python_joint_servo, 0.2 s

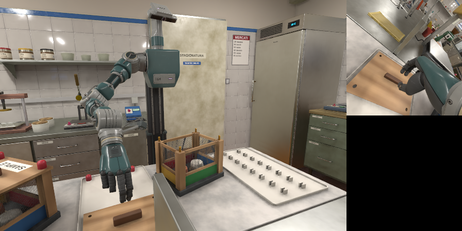R joints 42 37 -41 67 44 -49 11, 684 -277 97, 4 1 -100, 99 9 4, 27, tips 15 26 124, 24 68 126, 6 68 125, -10 40 66, -21 39 60. Torso joints 890. Base. Camera 1166 -285 406, -93 31 -19, 32 95 -2
arm.servo_j([0.730, 0.653, -0.709, 1.173, 0.763, -0.855, 0.199])
arm.gripper.move(0.027)
arm.move_thumb(0.015, 0.026, 0.124)
arm.move_index(0.024, 0.068, 0.126)
arm.move_middle(0.006, 0.068, 0.125)
arm.move_ring(-0.010, 0.040, 0.066)
arm.move_little(-0.021, 0.039, 0.060)
torso.move(0.890)
base.move(0.000, 0.000, 0.000)

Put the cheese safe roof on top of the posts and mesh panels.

arm.servo_j([0.730, 0.601, -0.718, 1.074, 0.759, -0.777, 0.154])
arm.gripper.move(0.026)
arm.move_ring(-0.010, 0.040, 0.065)
